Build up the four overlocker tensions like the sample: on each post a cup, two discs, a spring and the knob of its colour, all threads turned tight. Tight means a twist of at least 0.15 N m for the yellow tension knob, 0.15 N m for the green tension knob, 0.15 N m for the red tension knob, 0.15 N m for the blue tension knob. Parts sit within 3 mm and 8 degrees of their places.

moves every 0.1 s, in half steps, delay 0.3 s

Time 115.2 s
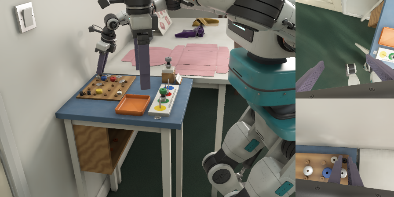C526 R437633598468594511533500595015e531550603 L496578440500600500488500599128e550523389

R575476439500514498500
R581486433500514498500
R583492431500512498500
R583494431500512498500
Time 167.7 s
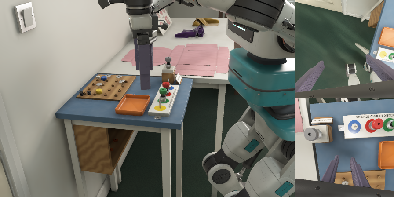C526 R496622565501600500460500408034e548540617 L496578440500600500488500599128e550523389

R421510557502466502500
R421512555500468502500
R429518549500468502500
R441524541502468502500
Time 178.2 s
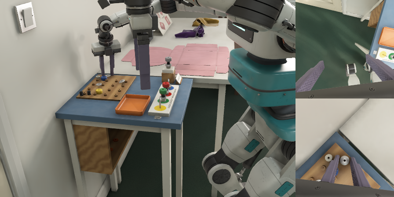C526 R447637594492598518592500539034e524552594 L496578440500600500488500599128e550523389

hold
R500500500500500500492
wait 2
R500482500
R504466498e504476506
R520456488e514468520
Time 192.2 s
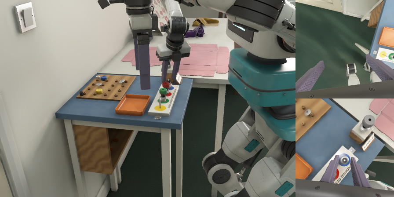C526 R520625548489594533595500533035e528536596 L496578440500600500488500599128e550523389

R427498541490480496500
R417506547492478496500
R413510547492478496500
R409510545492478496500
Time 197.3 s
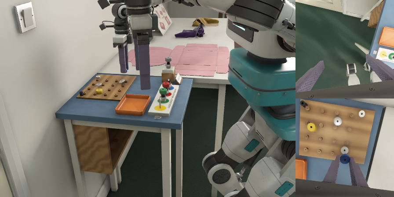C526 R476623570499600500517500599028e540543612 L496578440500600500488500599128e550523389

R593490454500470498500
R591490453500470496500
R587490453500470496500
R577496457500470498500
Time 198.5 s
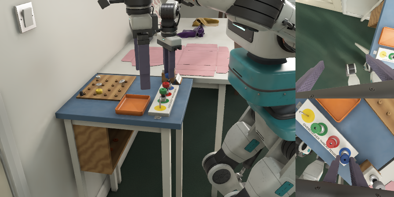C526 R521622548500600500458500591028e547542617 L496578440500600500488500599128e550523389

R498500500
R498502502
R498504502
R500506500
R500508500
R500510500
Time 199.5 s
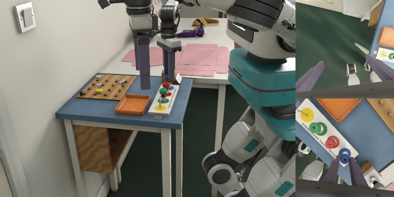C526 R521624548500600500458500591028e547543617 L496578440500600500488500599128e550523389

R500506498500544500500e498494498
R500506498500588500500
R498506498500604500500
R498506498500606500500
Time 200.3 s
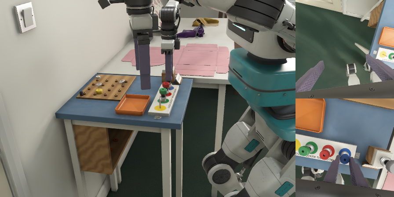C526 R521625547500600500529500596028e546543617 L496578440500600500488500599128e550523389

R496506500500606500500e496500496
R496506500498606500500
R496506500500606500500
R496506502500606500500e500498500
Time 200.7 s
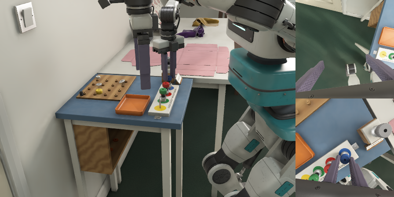C526 R520625547500600500589500546028e545543616 L496578440500600500488500599128e550523389

R496506502500606500500
R496506502500606500500
R496506502500606500500
R498506504500606500500e502498502
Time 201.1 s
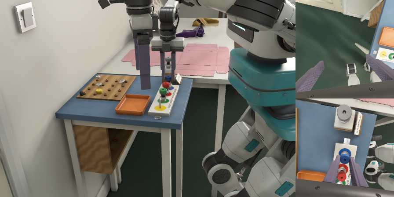C526 R520625547500600500595500468028e545542616 L496578440500600500488500599128e550523389

R498506504500606500500
R498506504500606500500
R500506504500606500500
R500506504500606500500e504498502
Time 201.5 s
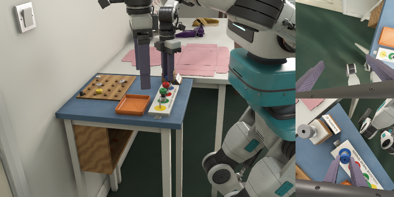C526 R519625547500600500534500406028e546542616 L496578440500600500488500599128e550523389

R500506504500606500500
R500506502500606500500
R502506502500606500500
R502506502500606500500e502500502
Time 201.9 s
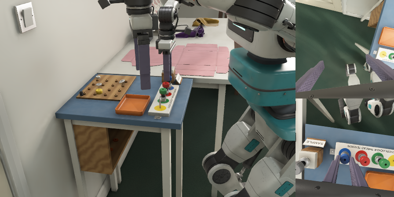C526 R519625548500600500465500406028e546542616 L496578440500600500488500599128e550523389

R502506502500606500500
R502506500500598500500
R500506500500562500500
R500506500
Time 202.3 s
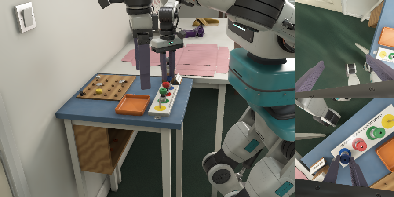C526 R520625548500600500405500469028e547543617 L496578440500600500488500599128e550523389

R500506500500504500500
hold
R500506500500500500510
R500506500500500500507
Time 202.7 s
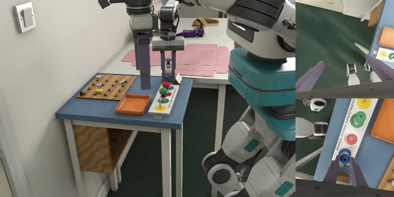C526 R520625548500600500400500506028e547543617 L496578440500600500488500599128e550523389

hold
hold
R500502500500494500500
R500498500500454500500e500490498
R500498500500414500500
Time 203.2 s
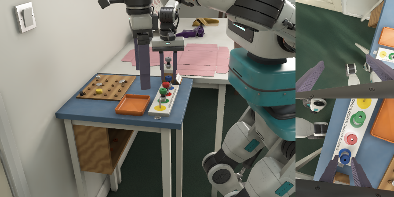C526 R520625548500600500400500506038e547543617 L496578440500600500488500599128e550523389

R498500498500396500500
R500502500500394500500
R500500500500392502500e502498502
R500500500500392500500
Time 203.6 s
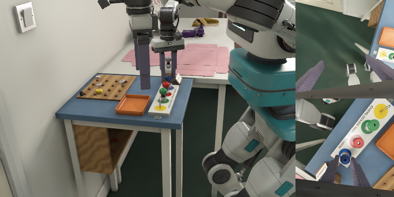C526 R520625548500600500407500463035e547542617 L496578440500600500488500599128e550523389

R500500498500392500500
R500500498500394500500
R500500500500394500500e500498500
R500500500500392500500
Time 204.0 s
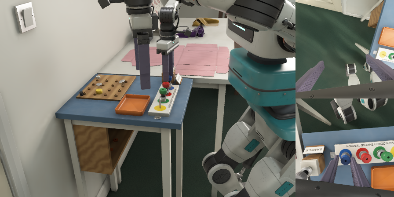C526 R520625548500600500465500406035e547542617 L496578440500600500488500599128e550523389

R500500500500392500500
R500500500500392500500e502496502
R500500500500392500500
R500500500500394500500
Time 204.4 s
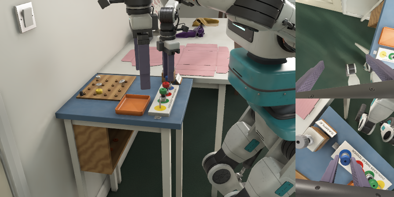C526 R520625548500600500544500410035e546543617 L496578440500600500488500599128e550523389

R500500500500394500500
R500500500500392500500e500500500
R500500500500392500500
R498500498500392500500e498498498
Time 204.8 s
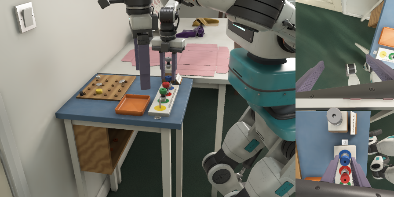C526 R520625548500600500596500471035e546543617 L496578440500600500488500599128e550523389

R500500500500394500500
R500500500500394500500
R500500500500392500500e498498496
R500500500500392500500
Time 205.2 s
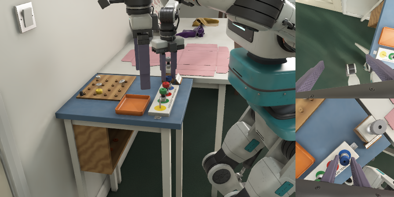C526 R520625548500600500580500559035e547543617 L496578440500600500488500599128e550523389

R500500498500392500500
R500502500502392500500e494498494
R500500500502394500500
R500498500500394500500
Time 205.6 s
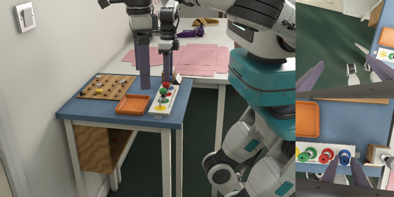C526 R520625548500600500521500598035e547543617 L496578440500600500488500599128e550523389

R500500500500392500500e500500500
R500500500500400500500
R500500498500438500500
hold
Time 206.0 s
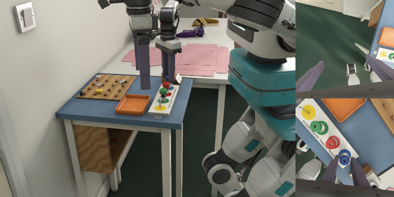C526 R520625548500600500435500576035e546543617 L496578440500600500488500599128e550523389

hold
R500500500500500500486
hold
hold
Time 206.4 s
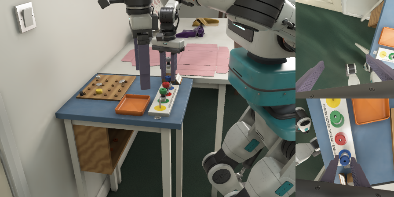C526 R520625548500600500416500555035e546543616 L496578440500600500488500599128e550523389

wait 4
R500500502500500500492
hold
hold
R500500500500546500500
R500500500500592500500e500492498
R500500500500606500500
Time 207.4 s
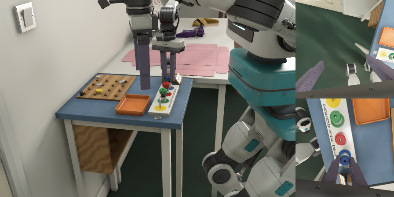C526 R520625548500600500417500555028e546543617 L496578440500600500488500599128e550523389

R500500500500606500500
R500500500500608500500
R500500500500608500500e500498500
R500500500500606500500
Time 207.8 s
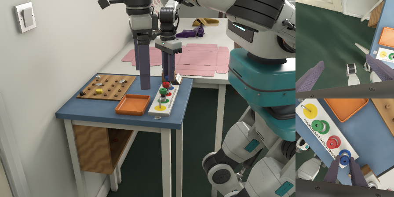C526 R520625548500600500457500590028e546543616 L496578440500600500488500599128e550523389

R500500500500606500500
R500500500500608500500e500496500
R500500500500608500500
R500500500500608500500
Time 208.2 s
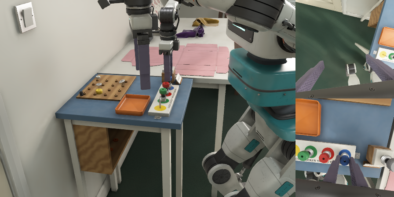C526 R520625548500600500546500589028e546543616 L496578440500600500488500599128e550523389

R500500500500608500500
R500500500500608500500e500496500
R500500500500608500500
R498500500500608500500
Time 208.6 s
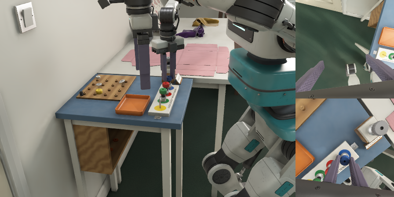C526 R520625548500600500593500536028e546543616 L496578440500600500488500599128e550523389

R498500500500606500500e500498500
R498500500500606500500
R498500500500608500500
R498500500500608500500e500498500
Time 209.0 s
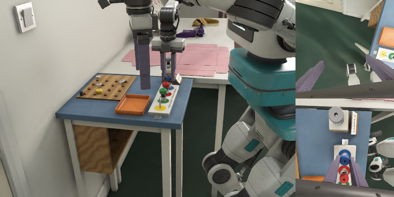C526 R520625548500600500590500456028e546543616 L496578440500600500488500599128e550523389

R498500500500608500500
R498500500500608500500
R498500500500608500500e500498500
R498500500500608500500
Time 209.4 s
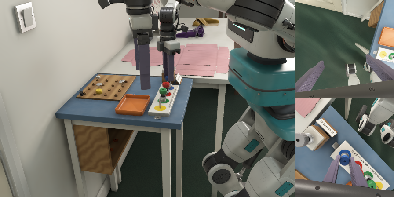C526 R520626548500600500529500404028e546543616 L496578440500600500488500599128e550523389

R498500500500608500500
R498500500500608500500e500496498
R498500500500606500500
R498500502500606500500
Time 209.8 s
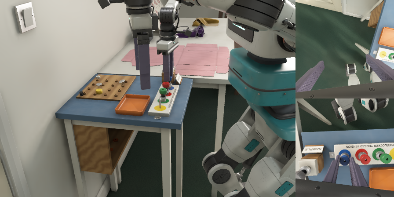C526 R520626548500600500449500414028e546543616 L496578440500600500488500599128e550523389

R498500502500600500500
R498500502502562500500
R498500502502522500500
R498500502500504500500
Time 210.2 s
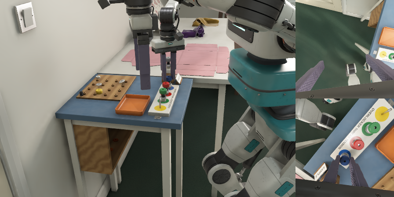C526 R520626547500600500402500478028e546543616 L496578440500600500488500599128e550523389

hold
hold
R500500502500500500510
R500500502500500500507
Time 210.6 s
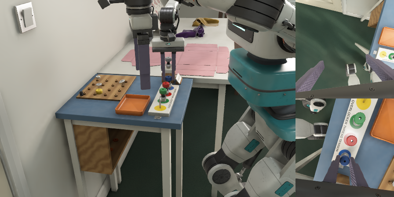C526 R520626548500600500400500506028e546543616 L496578440500600500488500599128e550523389

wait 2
R500500500
hold
R500500500500490500500
R500500500500454500500e498492496
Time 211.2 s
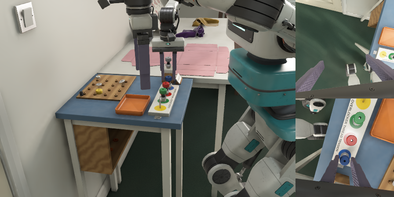C526 R520626548500600500400500507035e546543617 L496578440500600500488500599128e550523389

R500500500500414500500
R500500500500396500500
R500500500500392500500
R500500500500392500500e500494500
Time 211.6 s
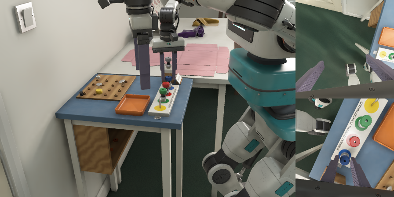C526 R520626548500600500402500482035e546542616 L496578440500600500488500599128e550523389

R500500500500394500500
R500500500500392502500
R500500500500392500500
R500500500500392500500e500498500
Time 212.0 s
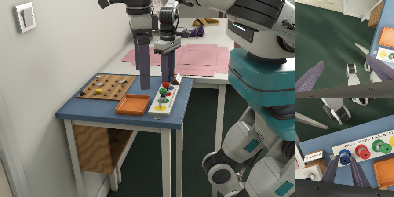C526 R520626548500600500446500416035e546542616 L496578440500600500488500599128e550523389

R500500500500392500500
R500500500500394500500
R500500500500394500500
R500500500500392500500e500498500
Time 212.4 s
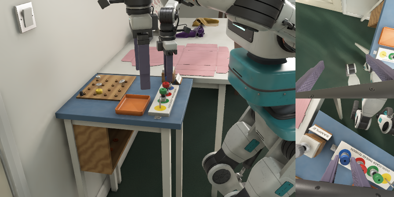C526 R520626548500600500535500406035e546542616 L496578440500600500488500599128e550523389

R500500500500392500500
R500500500500392500500
R500500500500394500500e502496502
R500500500500394500500
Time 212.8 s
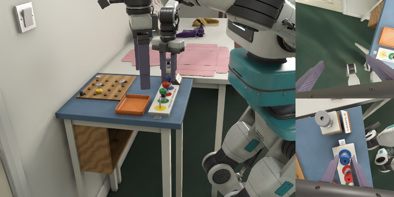C526 R520626548500600500588500453035e546543616 L496578440500600500488500599128e550523389

R500500500500392500500
R500500500500392500500
R500500500500392500500e500500500
R500500500500392500500
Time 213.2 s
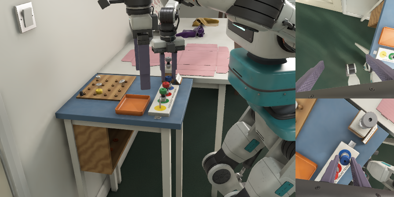C526 R520626548500600500595500532035e546543616 L496578440500600500488500599128e550523389

R500500500500394500500e498498496
R500500500500394500500
R498500500500392500500
R500500500500392500500e498496496
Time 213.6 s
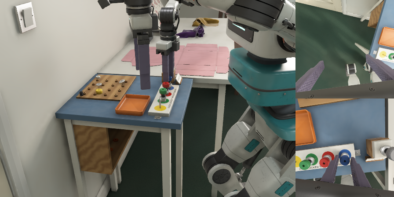C526 R520626548500600500541500591035e546543617 L496578440500600500488500599128e550523389

R500500500500394500500
R500500500500392500500
R500500502500400500500
R500500500500438502500
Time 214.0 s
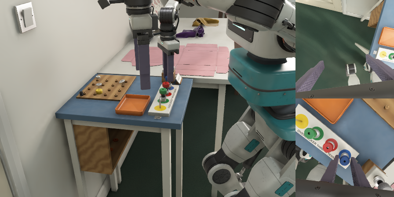C526 R520626548500600500461500592035e546543617 L496578440500600500488500599128e550523389

hold
hold
R500500500502500500486
hold
